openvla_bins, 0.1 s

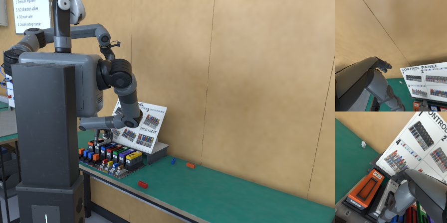R -412 191 1649, -2 97 24, 58 -18 79, 96, tips 18 -11 123, 29 102 124, 6 102 125, -14 43 57. L -350 -262 1596, -5 97 24, -4 24 -97, 96, tips 17 13 122, 29 -106 123, 6 -107 125, -18 -107 121. Base. Camera 694, 4 -97 -24

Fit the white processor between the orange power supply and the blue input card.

127 134 130 128 128 128 215 128 128 128 128 128 128 128 128 128 128 128 128 128 128 128 128 128 128 255 128 128 128 128 128 128 128 128 128 128 128 128 128 128 128
